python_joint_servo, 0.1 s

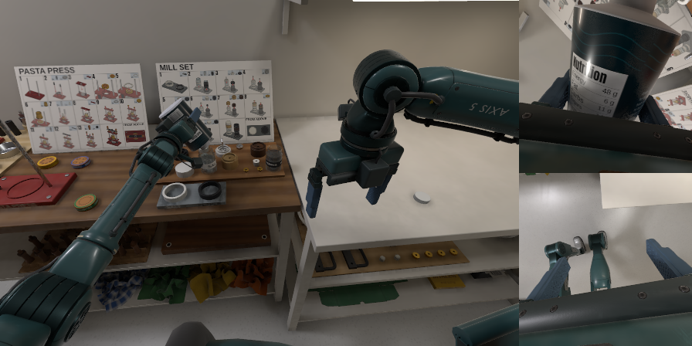R joints 98 64 -84 128 -79 98 -114, 343 -236 193, 0 0 -100, 0 -100 0, 110. L joints 51 2 -35 56 -13 -13 75, 766 27 180, 94 -33 0, 28 78 -56, 79. Torso joints 336. Base. Camera 112 -22 494, 74 -20 -64, -26 -97 0
right.servo_j([1.715, 1.113, -1.471, 2.243, -1.377, 1.709, -1.995])
right.gripper.move(0.110)
left.servo_j([0.892, 0.033, -0.619, 0.975, -0.234, -0.220, 1.308])
left.gripper.move(0.079)
torso.move(0.336)
base.move(0.000, 0.000, 0.000)

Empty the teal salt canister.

right.servo_j([1.716, 1.113, -1.471, 2.242, -1.375, 1.710, -1.995])
left.servo_j([0.919, 0.038, -0.715, 1.007, -0.352, -0.292, 1.241])
left.gripper.move(0.069)
